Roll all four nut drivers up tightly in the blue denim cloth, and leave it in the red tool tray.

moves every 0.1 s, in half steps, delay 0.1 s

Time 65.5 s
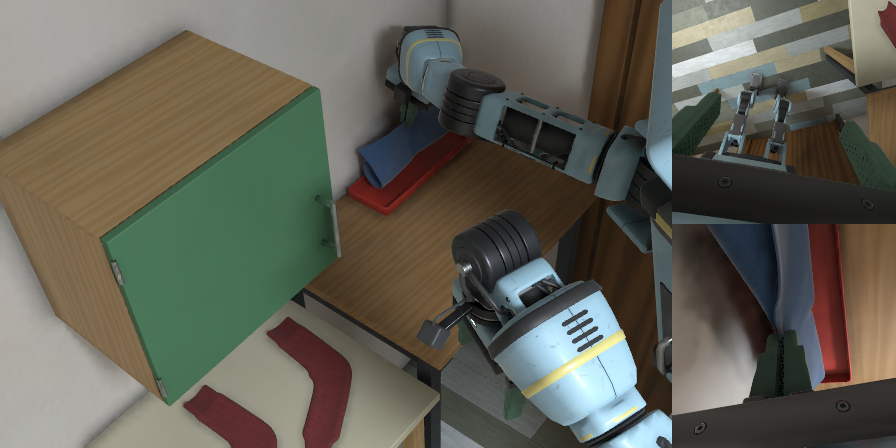C543 R512781625486598513573519434003e536712543 L525715407500600501467500595110e567693351

hold
hold
hold
hold
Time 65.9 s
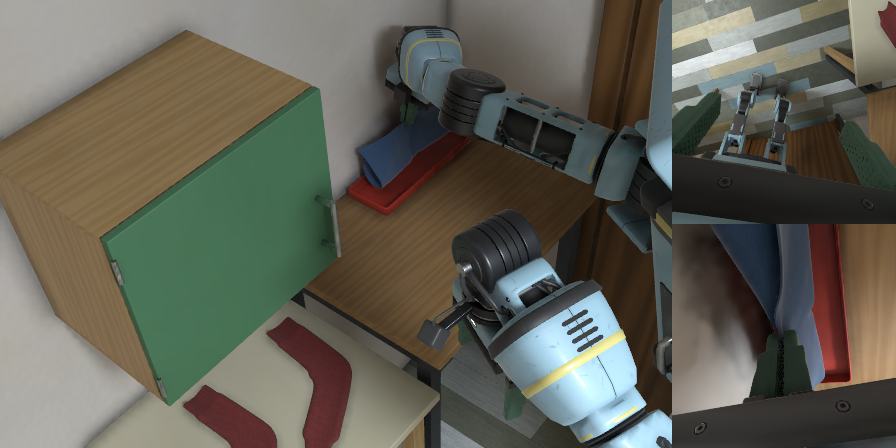C543 R512781625486598513573519434003e536712543 L525715407500600501467500595110e567693351

hold
hold
hold
hold
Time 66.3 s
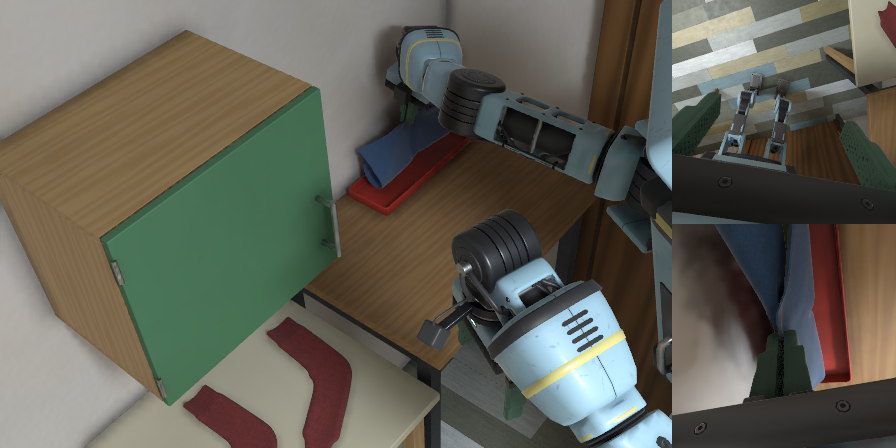C543 R512781625486598513573519434003e536712543 L525715407500600501467500595110e567693351

hold
hold
hold
hold
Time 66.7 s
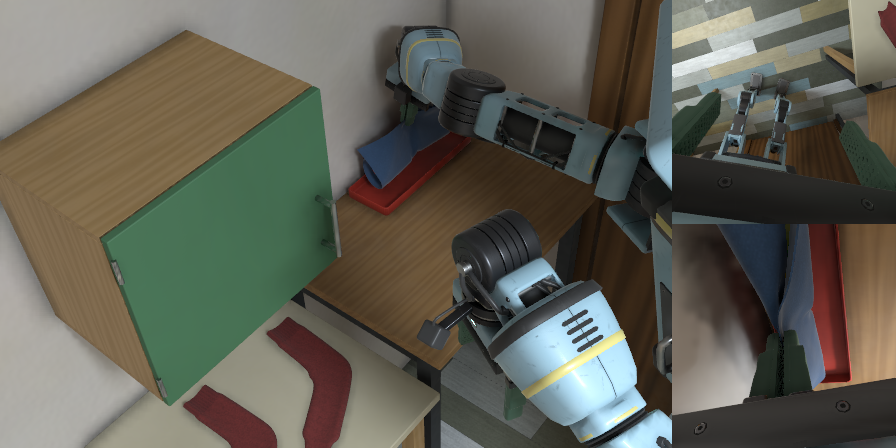C543 R512781625486598513573519434003e536712543 L525715407500600501467500595110e567693351

hold
hold
hold
hold
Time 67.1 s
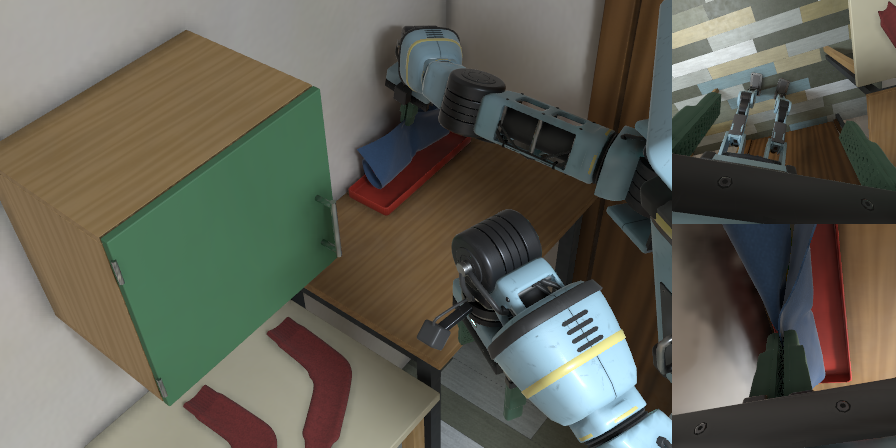C543 R512781625486598513573519434003e536712543 L525715407500600501467500595110e567693351

hold
hold
hold
hold
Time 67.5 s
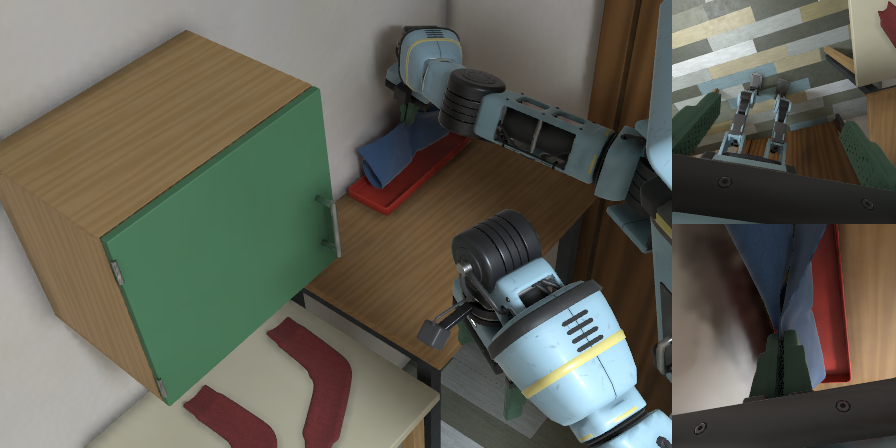C543 R512781625486598513573519434003e536712543 L525715407500600501467500595110e567693351

hold
hold
hold
hold
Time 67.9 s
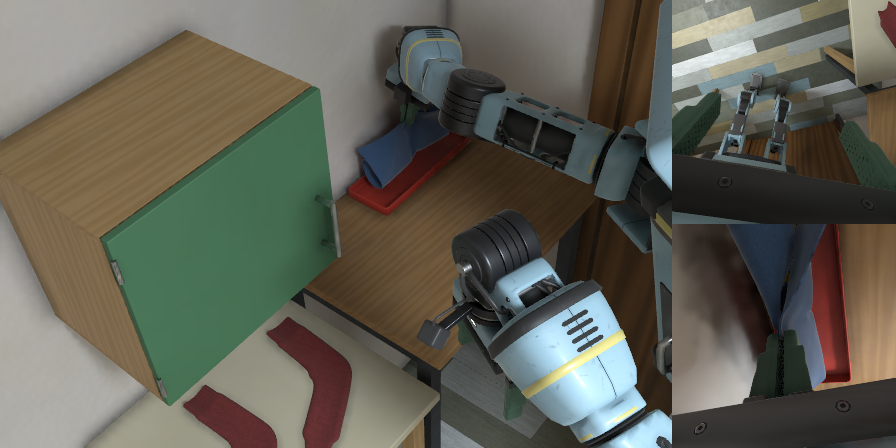C543 R512781625486598513573519434003e536712543 L525715407500600501467500595110e567693351

hold
hold
hold
hold
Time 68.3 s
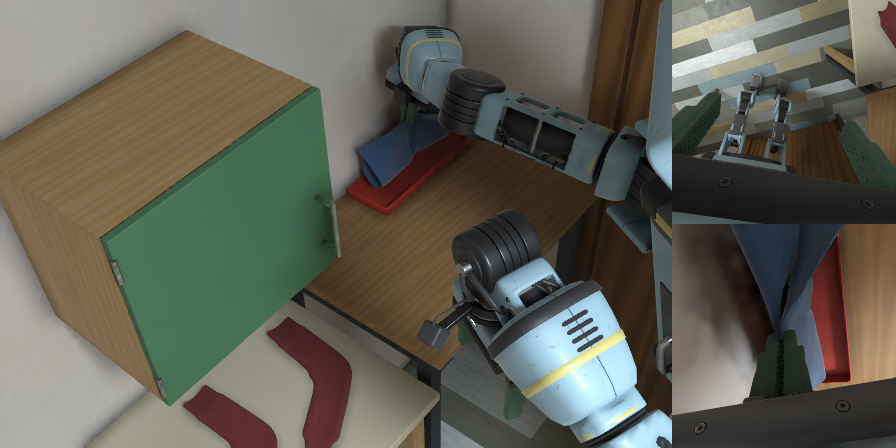C543 R512781625486598513573519434003e536712543 L525715407500600501467500595110e567693351

hold
hold
hold
hold
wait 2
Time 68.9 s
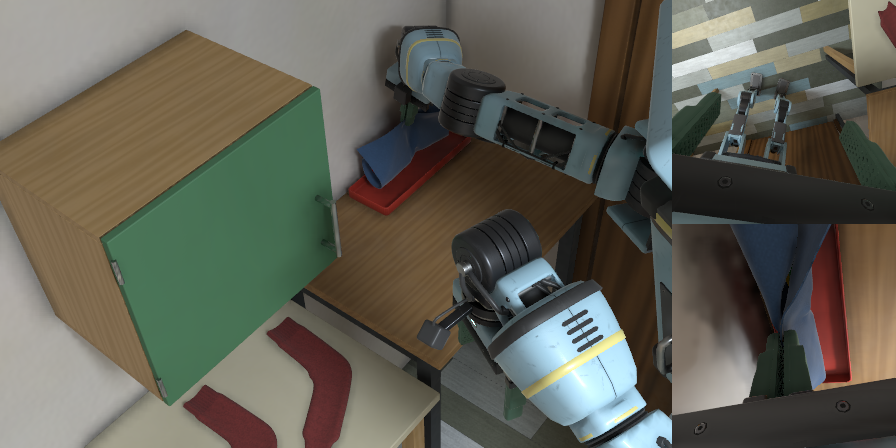C543 R512781625486598513573519434003e536712543 L525715407500600501467500595110e567693351

hold
hold
hold
hold
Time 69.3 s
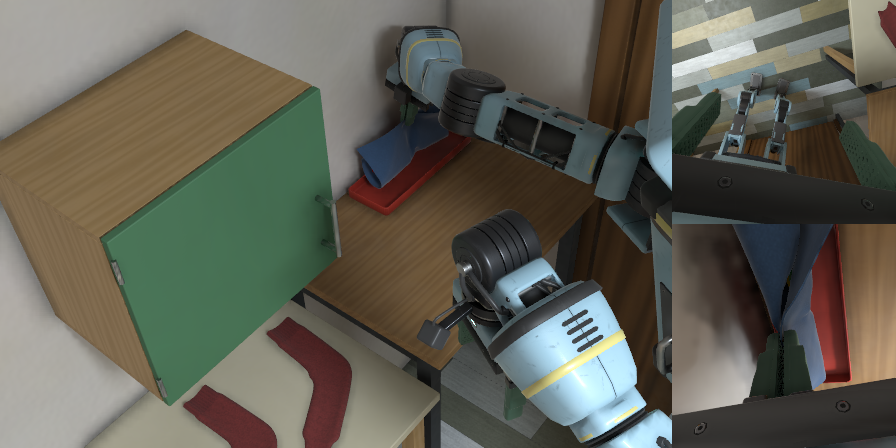C543 R512781625486598513573519434003e536712543 L525715407500600501467500595110e567693351

hold
hold
hold
hold
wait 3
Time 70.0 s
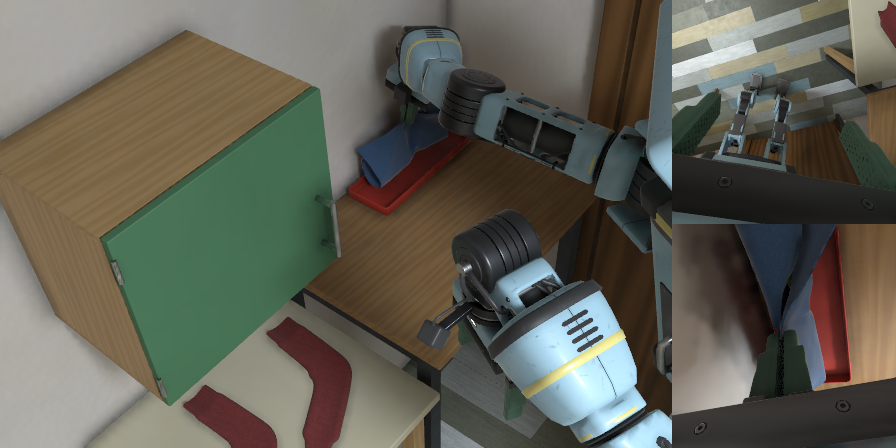C543 R512781625486598513573519434003e536712543 L525715407500600501467500595110e567693351

hold
hold
hold
hold
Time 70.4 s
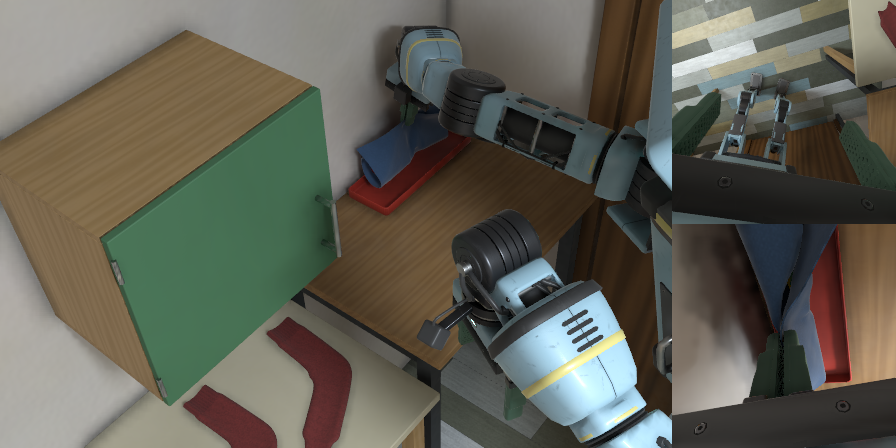C543 R512781625486598513573519434003e536712543 L525715407500600501467500595110e567693351

R505510498
R512524497501498502500
R514530496
R512528497500498500500
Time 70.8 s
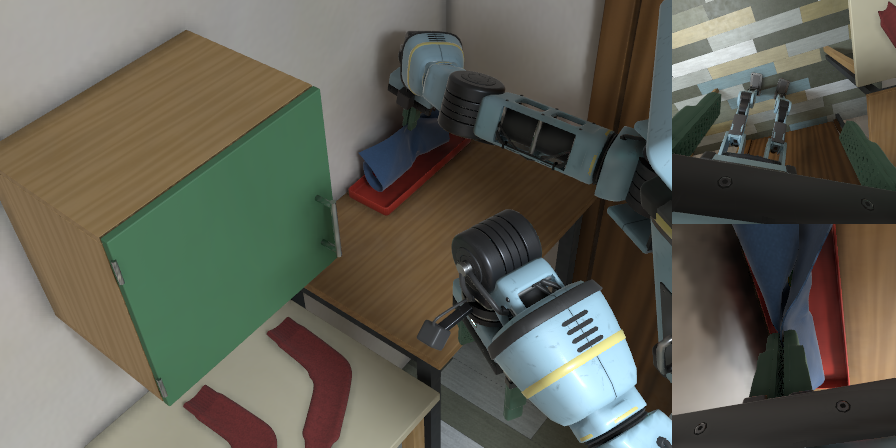C543 R513785624485598513573520435003e535712543 L525715407500600501467500595110e567693351

R507526497
R503522501503498501500
R495520504505500506500
R491522509509500509500
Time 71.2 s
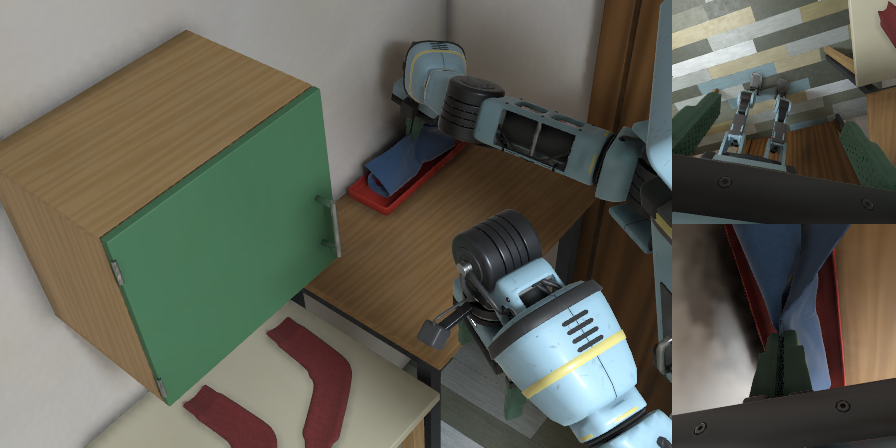C543 R514790624484598514574522436003e535715543 L525715407500600501467500595110e567693351

R488522512511500510500
R486522513510500513500
R490522511509500511500
R492524510509500509500
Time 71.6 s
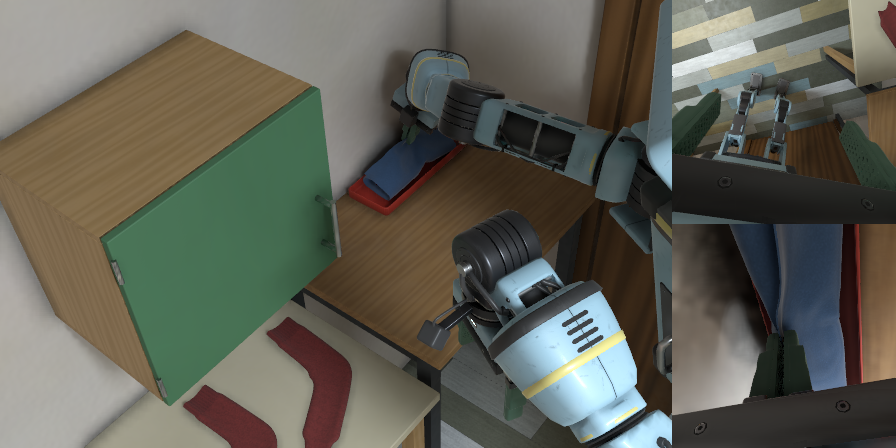C543 R511795627475595521572532438003e536716543 L525715407500600501467500595110e567693351

R491522509509500509500e505500506
R493518508509500509500
R495510504
R499504503
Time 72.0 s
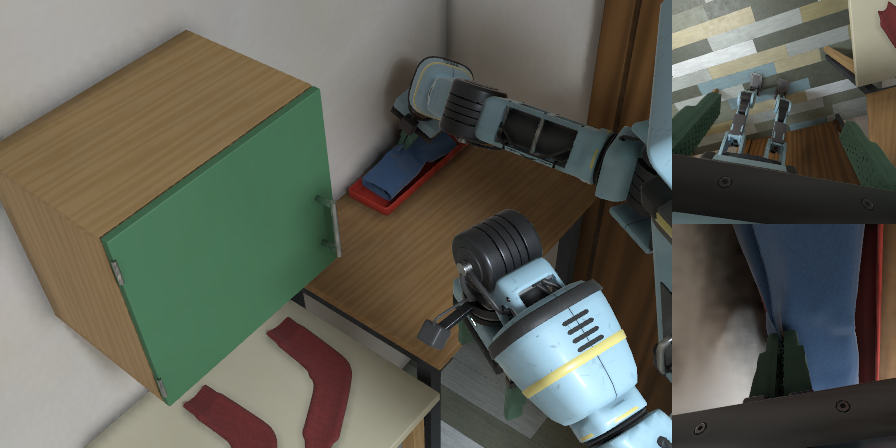C543 R509800628469591527569541440003e536717544 L525715407500600501467500595110e567693351

hold
hold
hold
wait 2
R498506501501500502500
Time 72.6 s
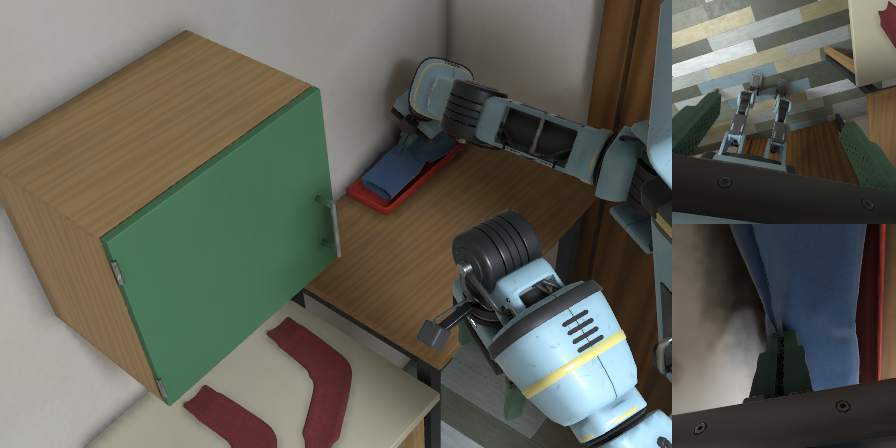C543 R509800629469591527569541440003e537717545 L525715407500600501467500595110e567693351

R496514502
R499516503
R499514503500500500510
R500508500500500500505
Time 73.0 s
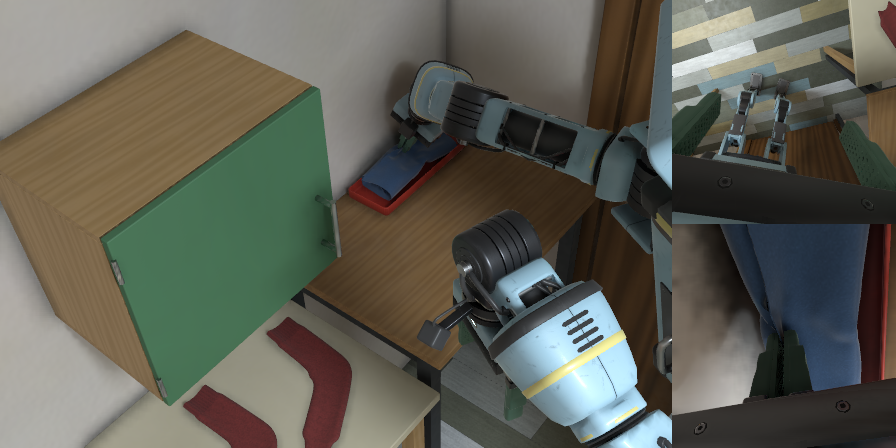C543 R509802629469591527569541441004e537719545 L525715407500600501467500595110e567693351

R500504500500500500503
R500498500
R500492500500500500508
R502488499
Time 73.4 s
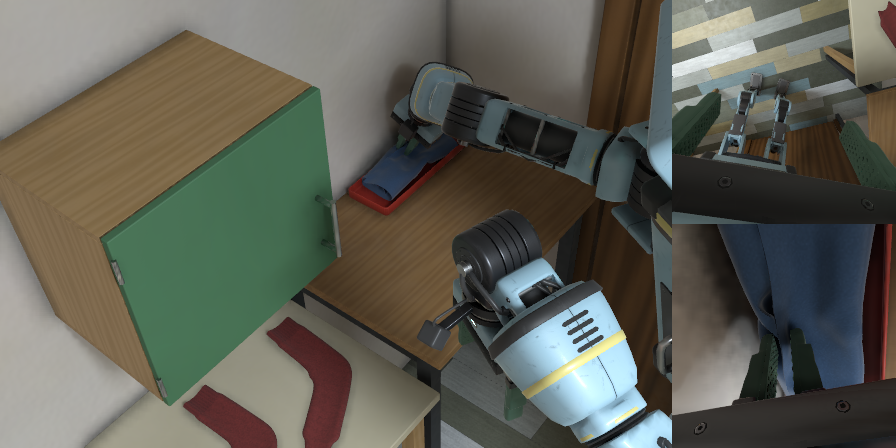C543 R509803629469591527569541440020e538719546 L525715407500600501467500595110e567693351

R504482498500500500505
R505472496498500496500
R507460490494500492500
R511450486488500488500
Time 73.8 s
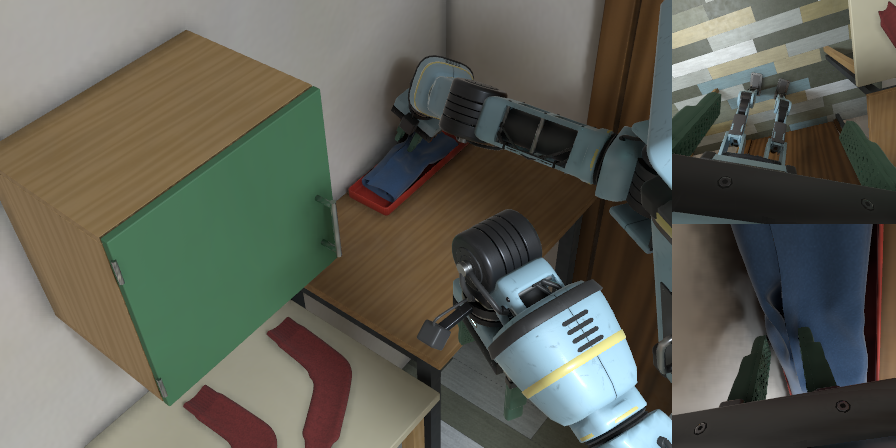C543 R510798628470592526570539440027e536716544 L525715407500600501467500595110e567693351

R517446484484500483503
R517450484485500482500
R513458485490500487500
R507476492494500492500
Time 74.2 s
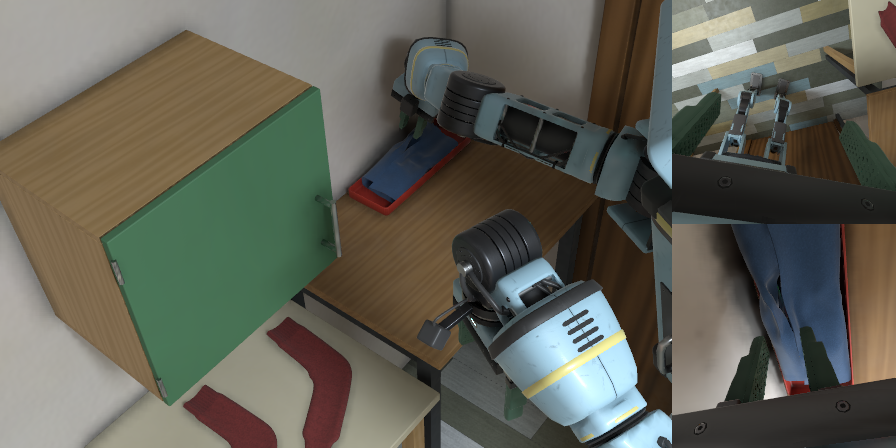C543 R513786625482597516573525437030e535712543 L525715407500600501467500595110e567693351

hold
hold
hold
R496512506506500508500
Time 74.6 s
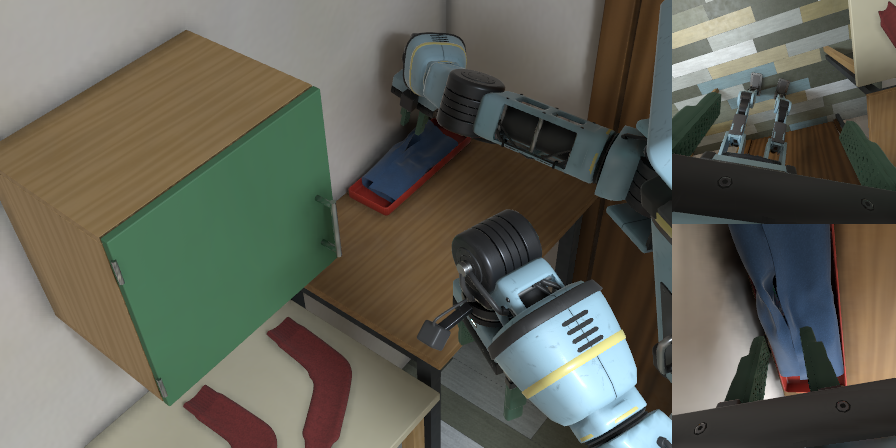C543 R514785624484598515574522436030e535711542 L525715407500600501467500595110e567693351

R492522512511500515497
R491528515515500518500
R490530516517500519500
R491528513516500517500
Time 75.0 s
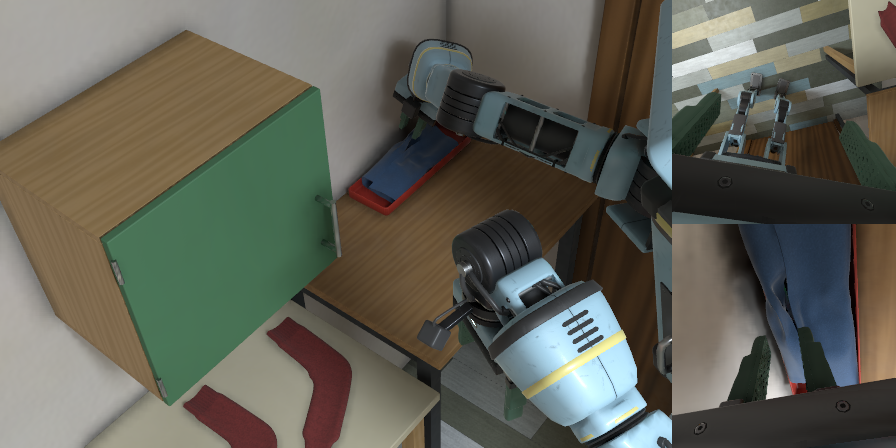C543 R512790627473594523571535439027e535711542 L525715407500600501467500595110e567693351

R494522511512500512500
R496512506506500508500
hold
hold
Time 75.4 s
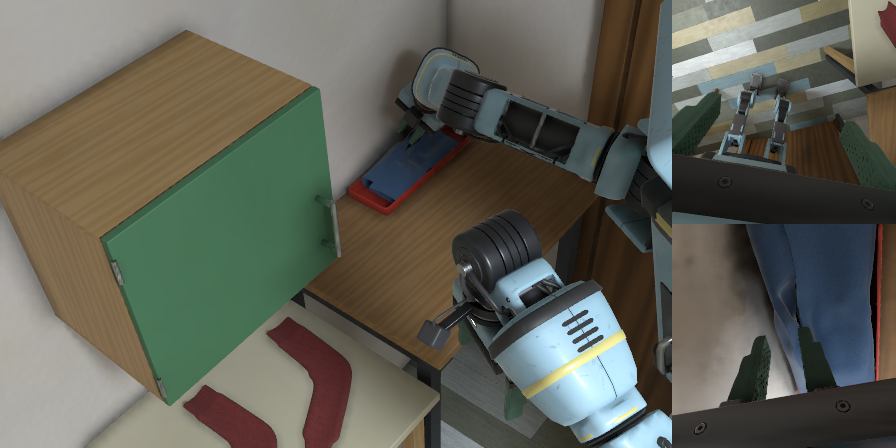C543 R511794629466589530567545442027e536711543 L525715407500600501467500595110e567693351

R500498500
hold
hold
R498510505
R495520509503500501500
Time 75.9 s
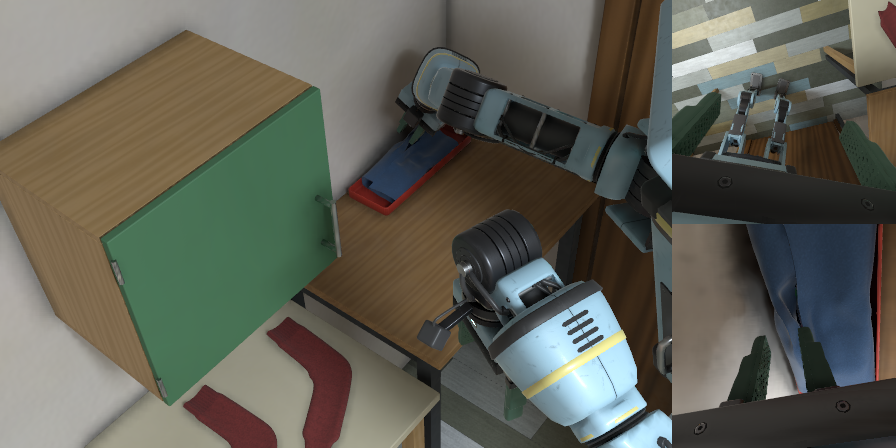C543 R511793629466589529567545442027e536711543 L525715407500600501467500595110e567693351

R493524510
R493522510
R493522508
R494518505
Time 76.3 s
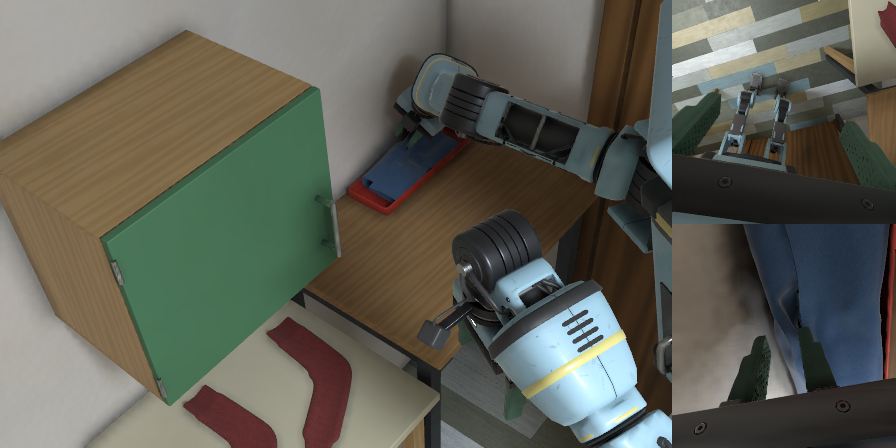C543 R510798631465589531567546442027e537715545 L525715407500600501467500595110e567693351

R497510503
hold
hold
R500504500
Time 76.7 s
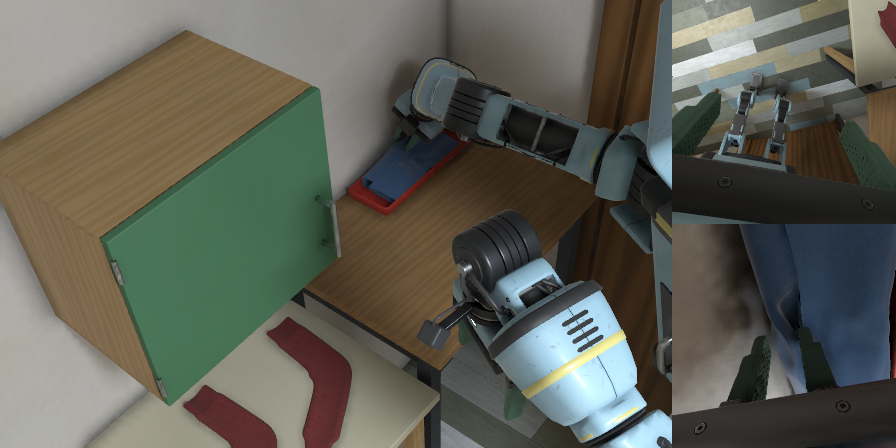C543 R509800632465589531567546442027e538717546 L525715407500600501467500595110e567693351

R500508500500500500493
R502508499
R503506497500500500493
R505504496
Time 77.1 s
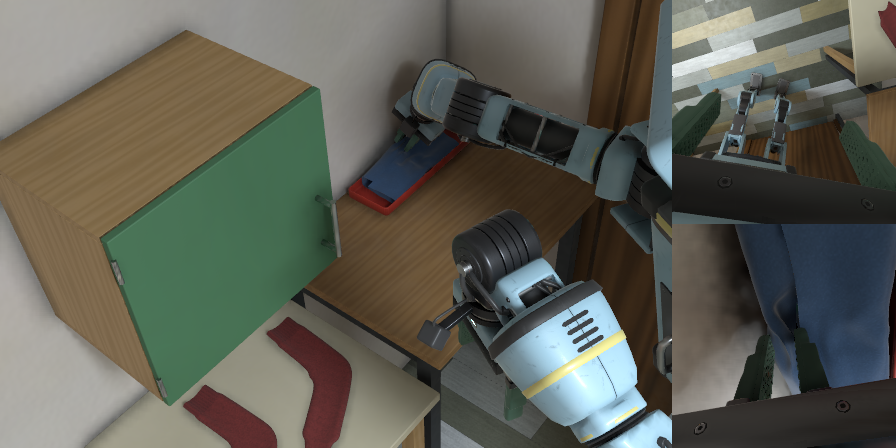C543 R509802632465589531567546442020e538718547 L525715407500600501467500595110e567693351

R505504496500500500495
R505502496
R502502495498500501495
R503502497
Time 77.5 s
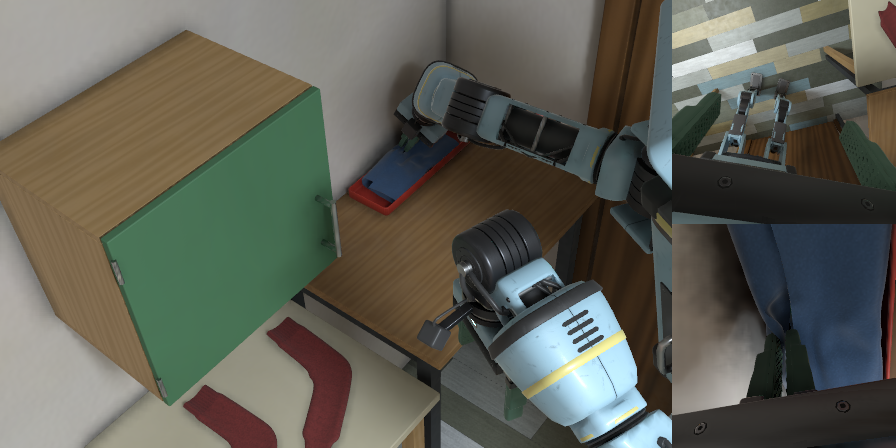C543 R510802631465589531567546442006e538718546 L525715407500600501467500595110e567693351

hold
R502498499
hold
R498498501
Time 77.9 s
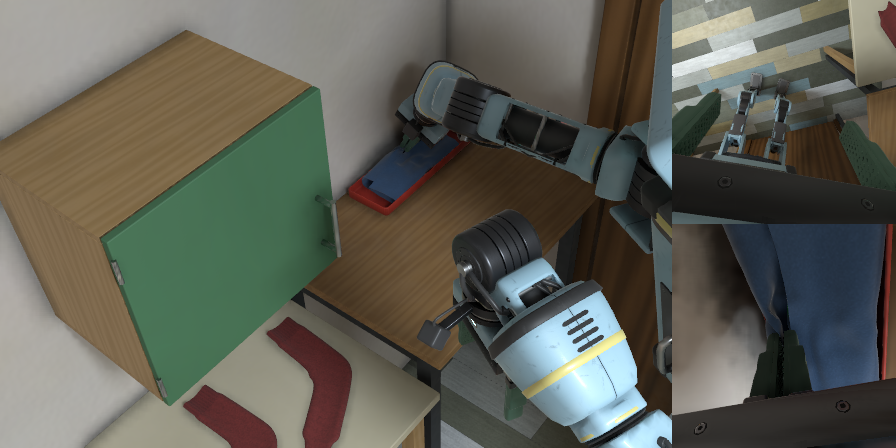C543 R510802630465589530567546442003e538717546 L525715407500600501467500595110e567693351

R498498501
R500498500
R500496500
hold
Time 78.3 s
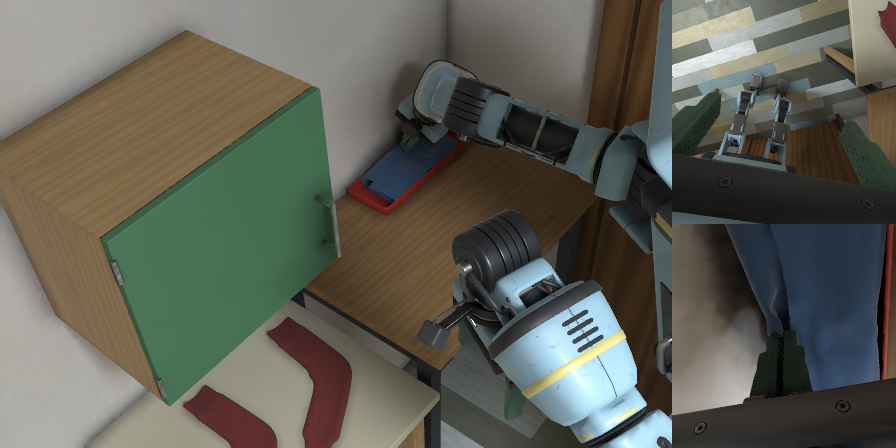C543 R510802630465589530567546442003e538717546 L525715407500600501467500595110e567693351

hold
hold
R495490502
R491478504
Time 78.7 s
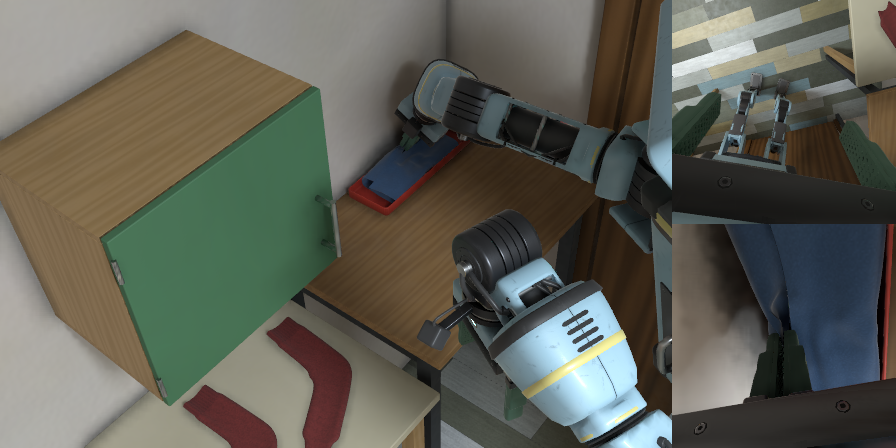C543 R510801630465589530567546442003e538717546 L525715407500600501467500595110e567693351

R490470502
R494470501
R496470500
R498472501
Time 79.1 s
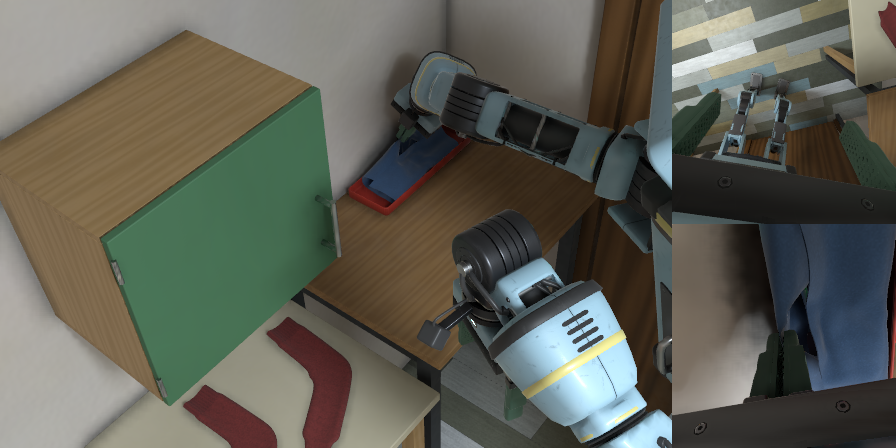C543 R508795631465589530567546442003e537714545 L525715407500600501467500595110e567693351

R497484499
R500496500
hold
hold
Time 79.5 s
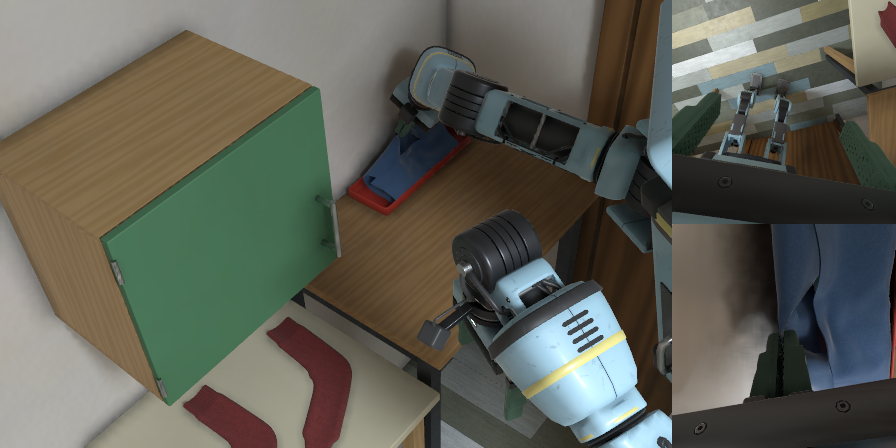C543 R508792631465589530567546442003e536712544 L525715407500600501467500595110e567693351

hold
hold
hold
hold
R501510497499500498500
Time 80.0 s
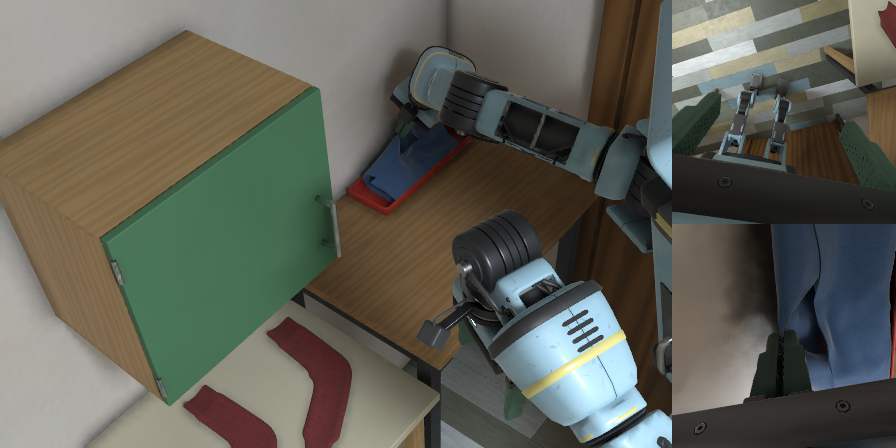C543 R508792631465589530567546442003e536712544 L525715407500600501467500595110e567693351

R503522497498500496500
R503526497496500495500
R502526495495500494500
R504526494492500493500
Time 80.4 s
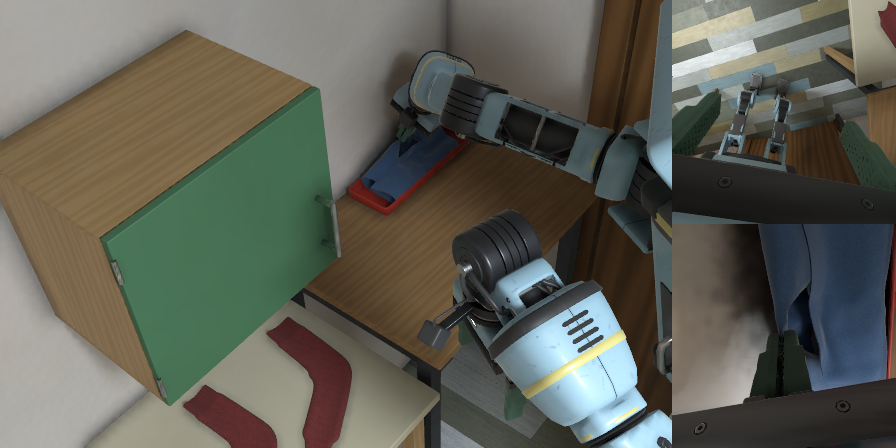C543 R509796630467590528568544441003e537715545 L525715407500600501467500595110e567693351

R506522493491500491500
R511514491491500489500
R512506488488500488500
R516496486487500486500
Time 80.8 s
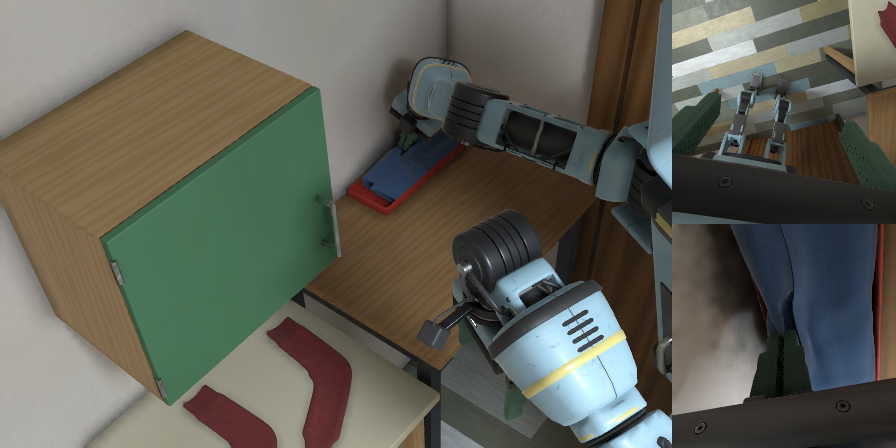C543 R510801629474594523571535439003e538719546 L525715407500600501467500595110e567693351

R515488484486500484500
R515484484486500484500
R515482484486500484500
R512484488489500485500
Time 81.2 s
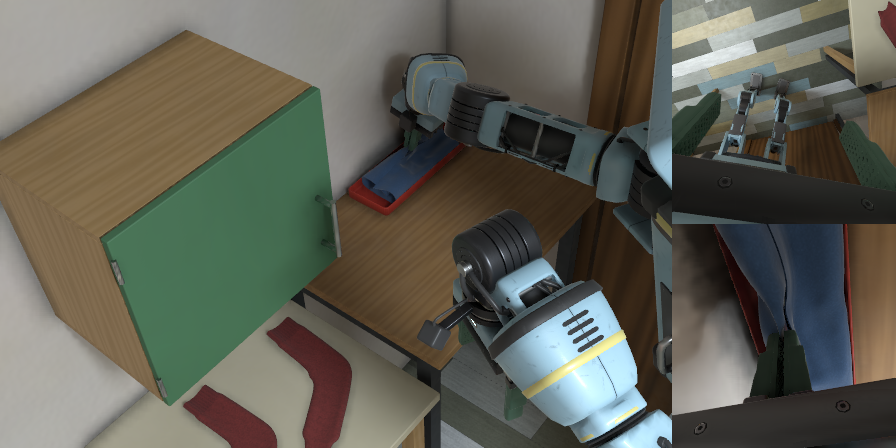C543 R513799625485598513574520436003e539720547 L525715407500600501467500595110e567693351

R509486491491500489500
R506492495
hold
hold
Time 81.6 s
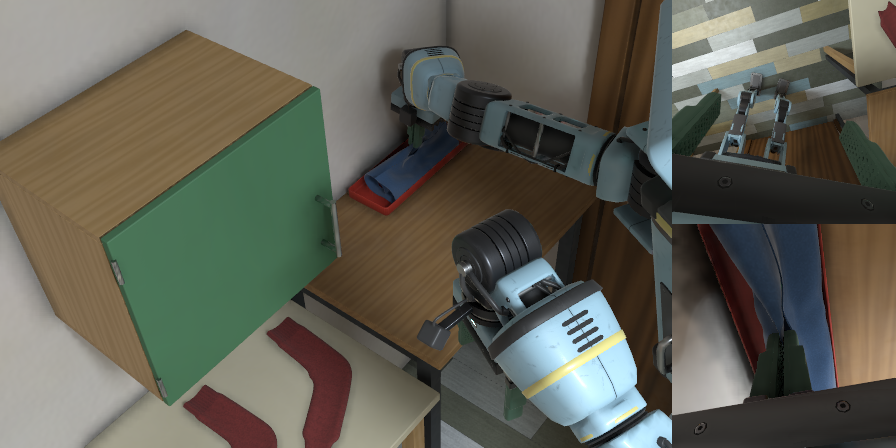C543 R516796623493599507575510435003e539720548 L525715407500600501467500595110e567693351

hold
hold
hold
hold
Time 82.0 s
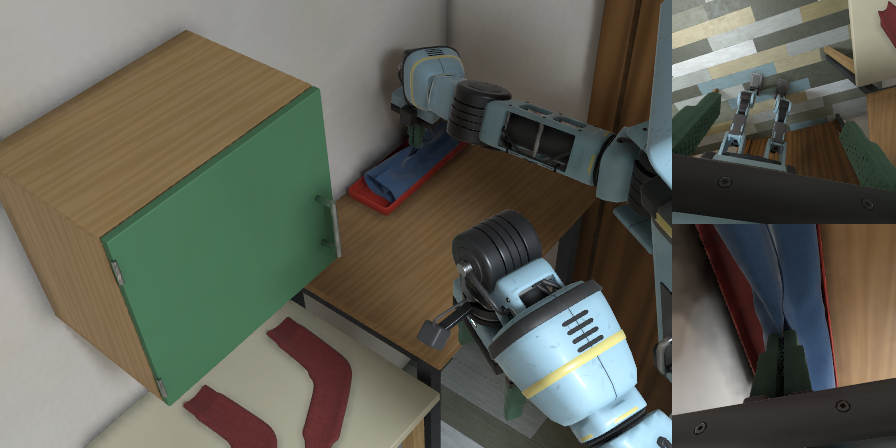C543 R516796623492599507575510435003e539720548 L525715407500600501467500595110e567693351

R498506501
R495512504
R497514503497500499500
R500512500496500495500
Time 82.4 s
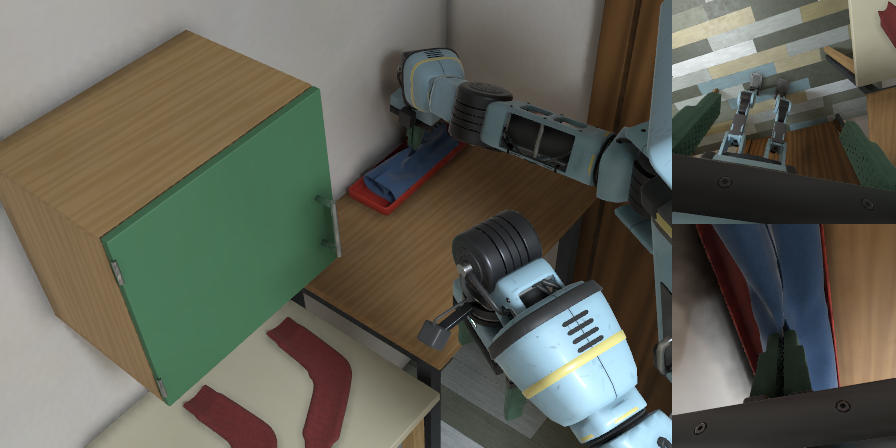C543 R515797624493599507575510435003e540721549 L525715407500600501467500595110e567693351

R504508494492500493500
R509502491491500489500
R512498488488500488500
R513496485487500486500
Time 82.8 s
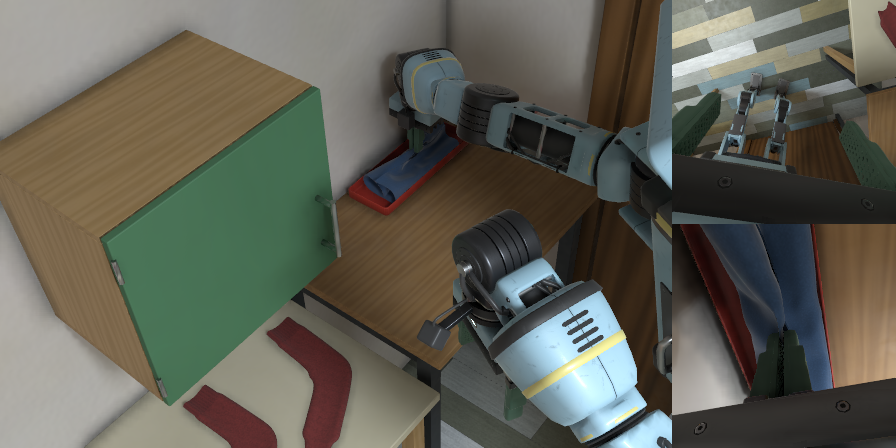C543 R516798623499600501576501435003e544725552 L525715407500600501467500595110e567693351

R514496487487500486500
R512498488488500488500
R509498491492500493500e554522537
R505498496e531512521
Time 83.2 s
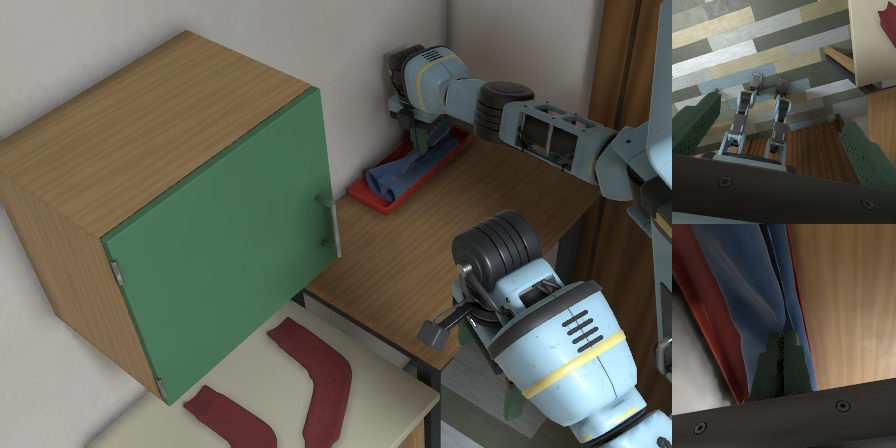C543 R519798620509599493575488435003e552729558 L525715407500600501467500595110e567693351

R504498498497500499500
hold
hold
R500500500
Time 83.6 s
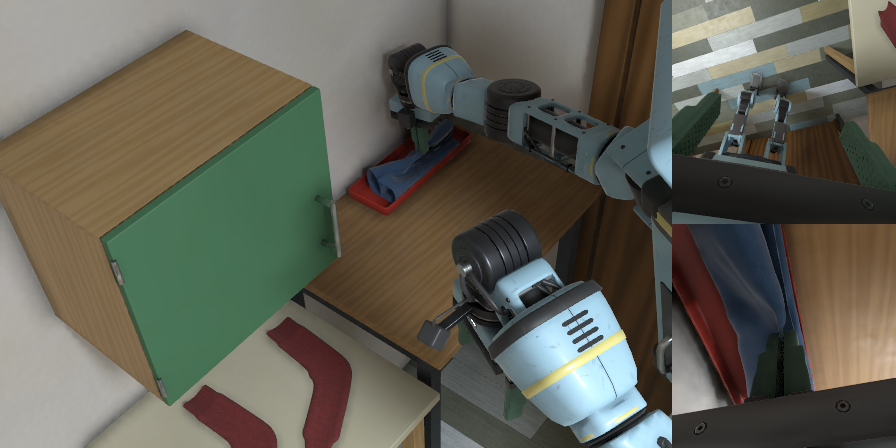C543 R519797620510599492575487435003e556730561 L525715407500600501467500595110e567693351

hold
hold
hold
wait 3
R496504506504502505500e464486479
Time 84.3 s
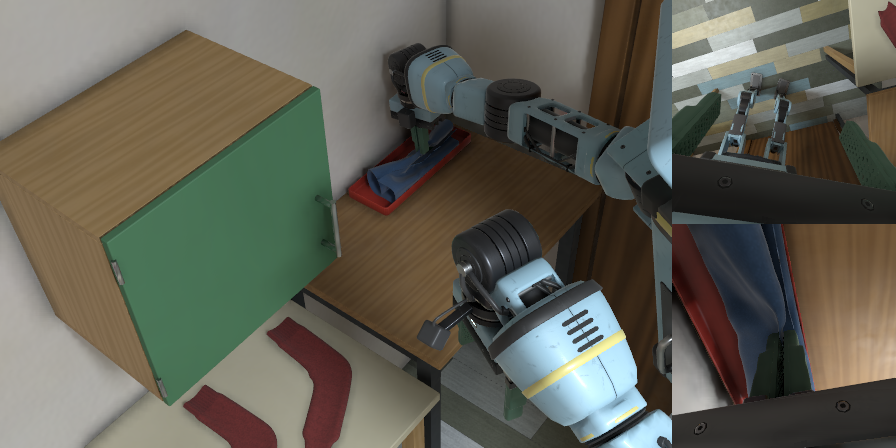C543 R519797620510599492575487435003e556730561 L525715407500600501467500595110e567693351

R497506503508500507500e430464457
R499504492507498506500
R502500495507498506500
R504502500508500507500
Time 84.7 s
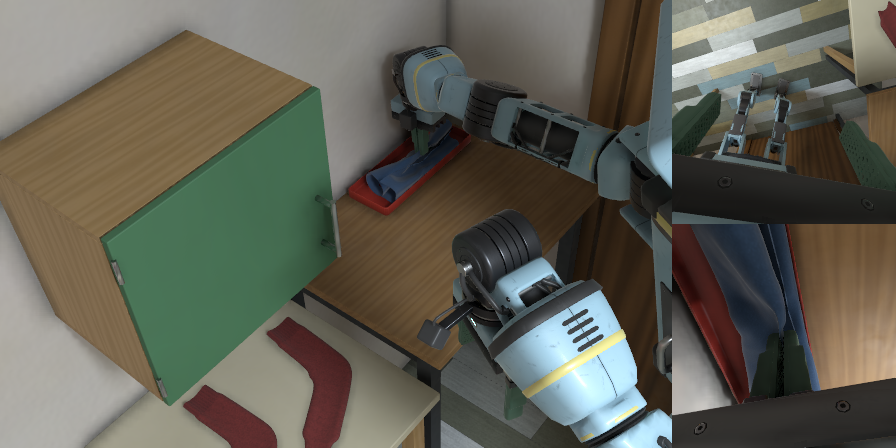C543 R519798620505600495575493435003e546724554 L525715407500600500467500595110e567693351

R503508503513500514500
R501512502520500520500
R500512500521500521500
R502510499517500519500
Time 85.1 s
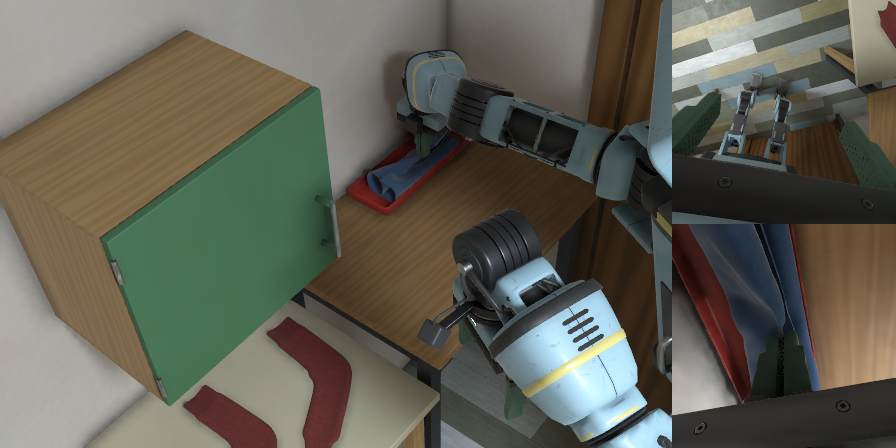C543 R519800620494600505575507435003e539718547 L525715407500600500467500595110e567693351

R502508499511500510500
hold
hold
hold
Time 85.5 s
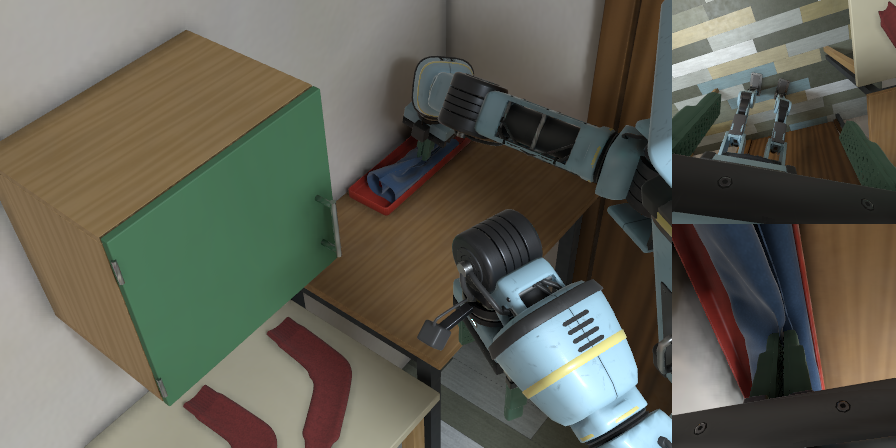C543 R519802620485598513574520436003e536713544 L525715407500600501467500595110e567693351

hold
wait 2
R504504498501500502510
R505508496502500504513
R506508495504500505500
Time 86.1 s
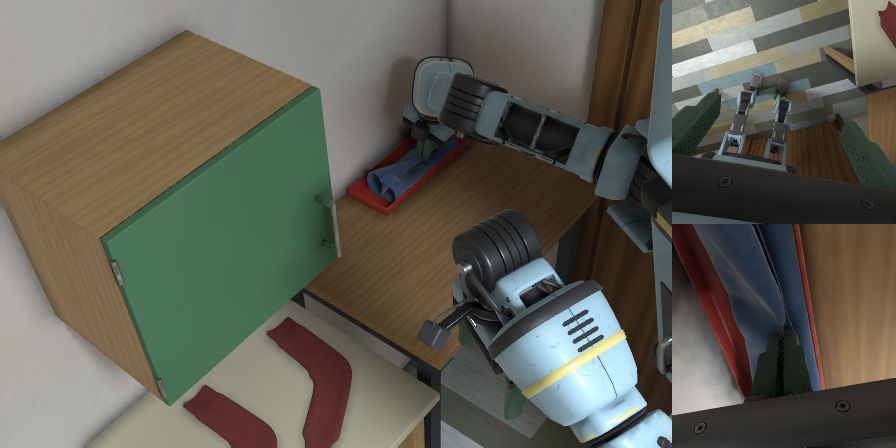C543 R520802620485598513574520436005e536713544 L525715407500600501467500595110e567693351

R506506495505500506513
R507504492
R509502491503500501515
R509502491503500501500
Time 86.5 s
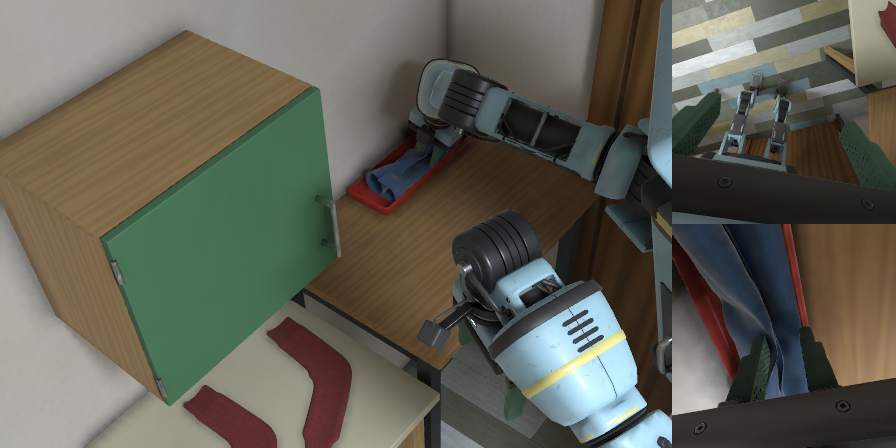C543 R521804618481597516573525437029e536711543 L525715407500600501467500595110e567693351

R509502491501500502515
R509502491501500502500
R509502491501500502513
R509502491500500500500
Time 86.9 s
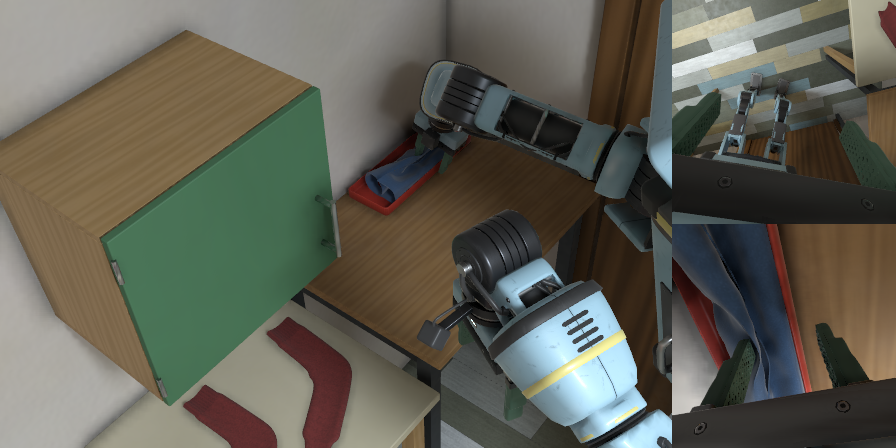C543 R523804617480596517573526437057e535709542 L525715407500600501467500595110e567693351

R509502491499500498508
R507500492500500500500
R506500495501500502500
hold
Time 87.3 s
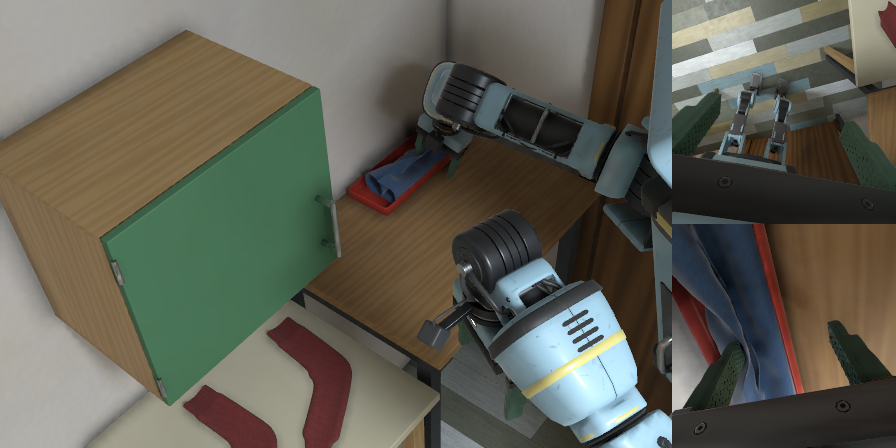C543 R525804615480596517573527437078e535707542 L525715407500600501467500595110e567693351

R502502499
hold
hold
hold
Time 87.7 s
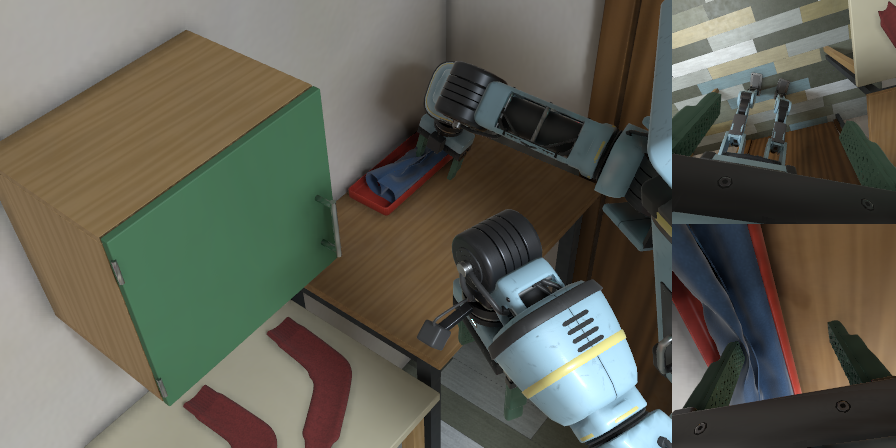C543 R525805614479596518573527437078e535707542 L525715407500600501467500595110e567693351

R497488503500500500492
R493478508500500500483
R488474508
R486472508500500500485
